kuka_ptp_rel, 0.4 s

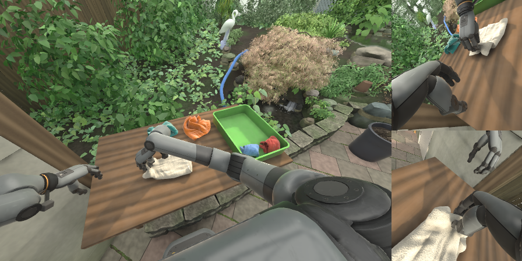R joints 38 14 -49 83 60 -66 -38, 513 98 55, -1 0 -100, -1 100 0, 2, tips 17 41 122, 25 59 124, 6 60 125, -13 54 121. L joints 104 95 -147 123 71 -4 12, 472 321 124, 0 0 -100, -76 65 0, 50, tips 17 -13 123, 27 -80 125, 6 -80 125, -16 -80 121. Torso joints 707. Base. Camera 125 -26 681, 64 -23 -73, -33 -94 0

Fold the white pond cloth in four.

R: PTP_REL {A1 1.29, A2 -1.49, A3 -1.99, A4 -3.43, A5 0.46, A6 2.51, A7 -0.28}
R: GRIP(0.0)
L: PTP_REL {A1 0.27, A2 -0.06, A3 -0.24, A4 0.01, A5 0.24, A6 0.02, A7 -0.16}
L: GRIP(50.3)
